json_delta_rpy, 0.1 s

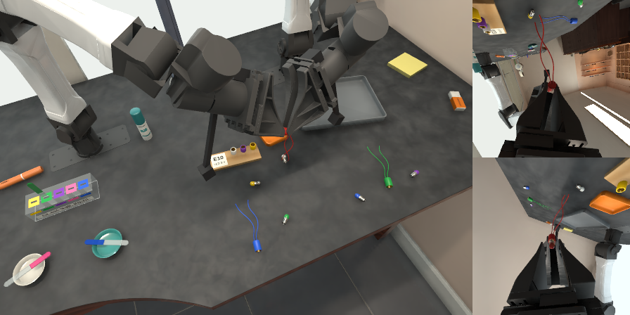R 356 62 162, 12 85 -52, -86 -18 -48, 28. L 355 96 150, 23 -94 -24, 91 12 39, 13. Camera 646 -129 574, -54 21 -82, 44 90 -6

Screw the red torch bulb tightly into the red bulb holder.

{"right": {"position": {"x": -0.2, "y": -0.4, "z": -0.1}, "rotation": {"roll": -2.1, "pitch": -10.6, "yaw": 6.7}}, "left": {"grip": 0.12}}
